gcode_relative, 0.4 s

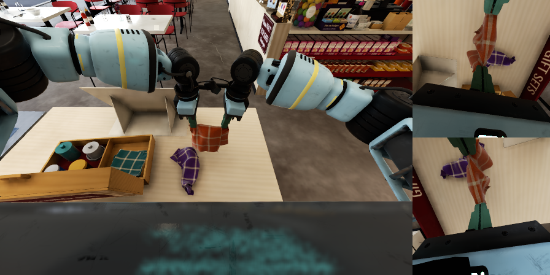R 481 -69 229, -1 18 -98, 100 -1 -1, 2. L 485 44 229, 0 -6 -100, -99 11 -1, 2. Base. Head 0 52. Camera 107 -2 623, 62 0 -78, 0 -100 0

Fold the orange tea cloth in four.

T1 G91 G1 X0.0 Y0.0 Z0.0 A0.0 B0.0 C0.0 S1.4
T2 G91 G1 X0.0 Y0.0 Z0.0 A0.0 B0.0 C0.0 S0.0
M100 (base) 0.2 -21.1 0.0
